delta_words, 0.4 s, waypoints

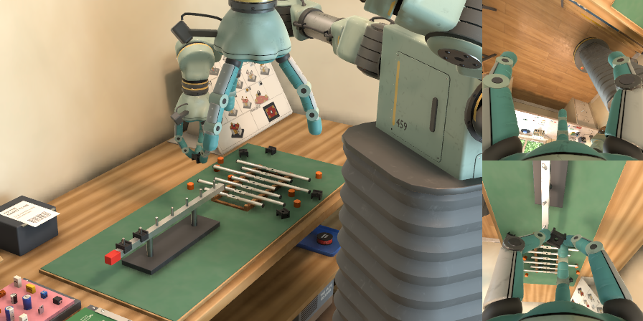R -98 734 1722, 0 100 1, -58 0 81, 16, tips 0 -30 148, 7 5 147, -7 5 147. L 16 371 975, 0 100 0, -38 0 92, 142, tips 0 82 147, 71 -41 147, -71 -41 147. Base. Camera 906, 0 40 92, 100 -1 0

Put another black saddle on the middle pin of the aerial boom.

R left 51 down 10 near 137 ccw 17 close 15t500512496i495493496m505492496 L right 0 tipaway 0 B500500500
